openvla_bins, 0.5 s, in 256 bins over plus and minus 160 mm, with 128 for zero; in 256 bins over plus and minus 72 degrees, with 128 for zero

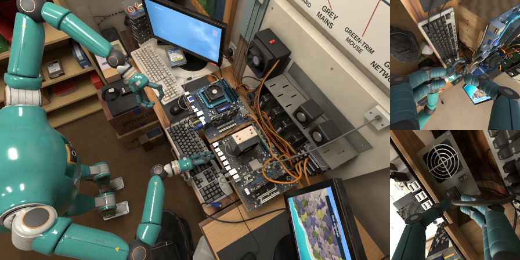R 69 116 920, 94 -28 21, -22 0 98, 21, tips 0 -19 145, 12 19 147, -12 18 147. L -164 -117 901, 62 68 40, 78 -46 -42, 30, tips 0 24 130, 12 -23 131, -12 -23 131. Base. Camera 1776, 2 -42 -91

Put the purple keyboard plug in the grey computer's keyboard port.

118 129 127 128 128 128 42 128 128 128 128 127 128 128 128 128 128 128 128 128 128 128 60 128 128 128 128 128 128 128 128 128 128 128 128
